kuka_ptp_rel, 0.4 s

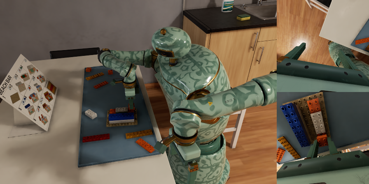R joints 114 29 -79 137 -121 120 82, 379 -90 67, -1 -1 -100, -24 -97 1, 30. L joints 53 141 -23 126 163 -94 35, 352 433 194, 0 0 -100, 0 -100 0, 110. Torso joints 97. Base. Camera 590 838 792, -22 -80 -56, -95 29 -5

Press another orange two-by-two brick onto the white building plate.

R: PTP_REL {A1 -0.47, A2 0.45, A3 -0.95, A4 -0.39, A5 -0.85, A6 -0.62, A7 -0.65}
R: GRIP(0.1)
